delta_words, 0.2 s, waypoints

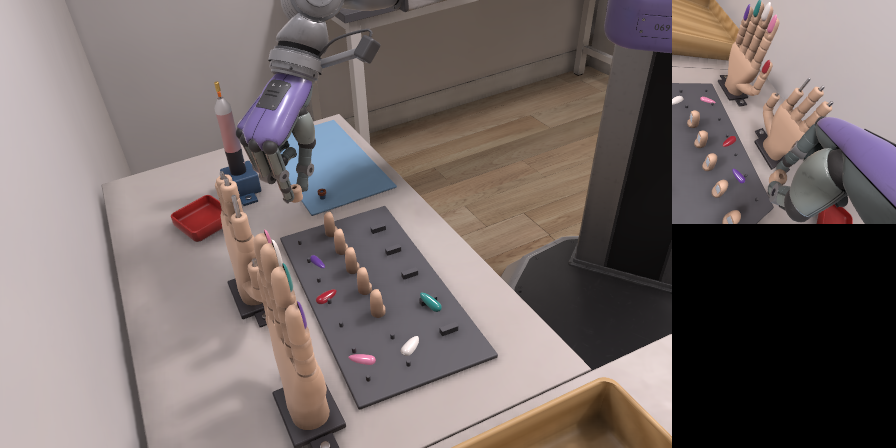R -97 409 608, 7 100 -5, -64 0 -77, 0, tips 15 34 122, 16 61 122, 7 32 76, -8 29 69, -16 30 60. Base. Camera 1312, -7 61 79, 99 11 0

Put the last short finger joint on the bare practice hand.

R left 10 up 47 near 25 cw 8t502516494i502486496m500499496r500499496l501500500 B500500500
